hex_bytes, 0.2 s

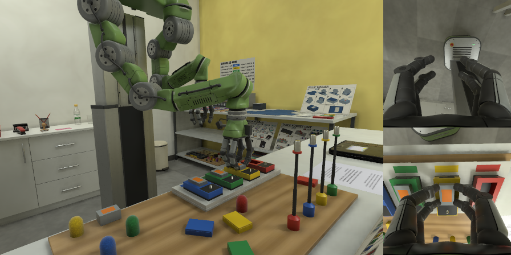R 144 245 711, 0 100 0, 76 0 65, 24, tips 18 -20 146, 18 20 146, -18 19 146, -18 -21 146. L 45 141 1022, 0 100 0, -64 0 -77, 49, tips 18 33 147, 18 -32 147, -18 -32 147, -18 32 147. Base. Camera 1057, -1 17 99, 100 3 0

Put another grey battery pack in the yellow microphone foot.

8007FF7F2800800800E868007428438008F685F8008E78548007078668008008008008008009B5800800800800800800800800800800800800800800800
